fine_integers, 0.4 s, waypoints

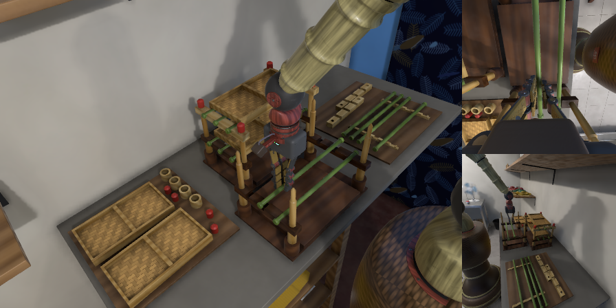R 435 52 149, 0 0 -100, -100 0 0, 10. Base. Camera 25 516 811, 60 -44 -67, -66 -74 -10
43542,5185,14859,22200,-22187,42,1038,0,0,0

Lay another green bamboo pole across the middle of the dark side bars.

43759,5068,12920,22269,-22158,90,2587,0,-4,1
